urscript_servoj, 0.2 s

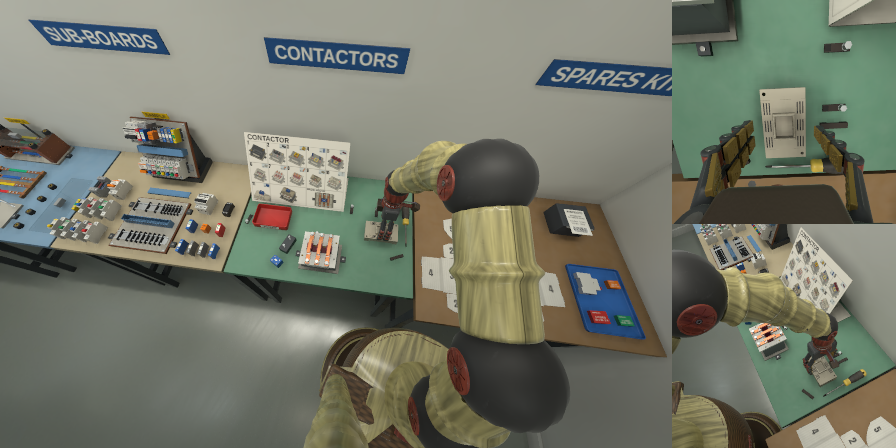R joints -26 21 38 89 0 32 -81, 526 246 75, 0 0 -100, 96 30 0, 94. Torso joints 261. Camera 36 223 933, 43 20 -88, 43 -90 0
servoj([-0.4597, 0.3588, 0.6653, 1.5514, 0.0024, 0.5622, -1.4128])
rq_move(73)
set_torso([0.261])

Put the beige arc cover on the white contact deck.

servoj([-0.4585, 0.3808, 0.6733, 1.5403, 0.0027, 0.5439, -1.4143])
